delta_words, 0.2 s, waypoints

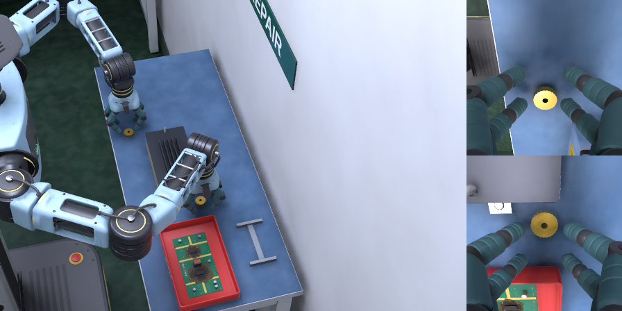R -34 1520 1109, 0 100 0, 96 0 27, 36, tips 19 -26 131, 19 26 131, -19 26 131, -19 -26 131. L -260 1521 1385, 0 100 0, 96 0 27, 35, tips 19 26 131, 19 -25 131, -19 -26 131, -19 26 131. Base. Camera 2349, 2 77 64, 100 -3 0

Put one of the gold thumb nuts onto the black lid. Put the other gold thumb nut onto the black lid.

R down 11 tipaway 0 close 12t500508500i500492500m500491500r500509500 L right 1 down 10 tipaway 0 close 14t500491500i500509500m500509500r500491500 B500500500
